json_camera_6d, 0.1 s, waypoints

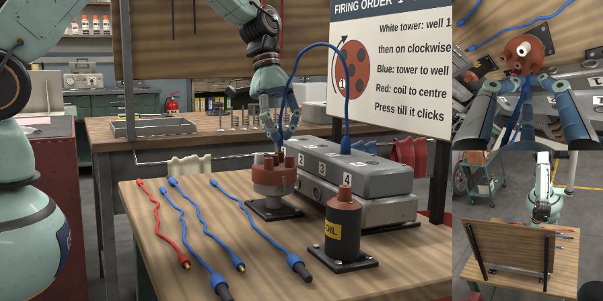R 115 -33 949, 15 98 -13, 59 1 81, 9, tips 0 -12 146, 10 6 146, -12 7 145. Base. Camera 326, -1 -98 -21
{"arm": {"position": [0.115, -0.033, 0.949], "rotation": [-0.795, 0.200, 0.572, 0.586, 0.013, 0.810], "gripper": 0.009, "thumb": [0.000, -0.012, 0.146], "index": [0.010, 0.006, 0.146], "middle": [-0.012, 0.007, 0.145]}, "base": [0.000, 0.000, 0.000]}

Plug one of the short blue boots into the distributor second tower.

{"arm": {"position": [0.115, -0.026, 0.951], "rotation": [-0.795, 0.203, 0.572, 0.586, 0.016, 0.810], "gripper": 0.006, "thumb": [0.000, 0.006, 0.135], "index": [-0.012, -0.007, 0.129], "middle": [0.009, -0.009, 0.130]}, "base": [0.000, 0.000, 0.000]}
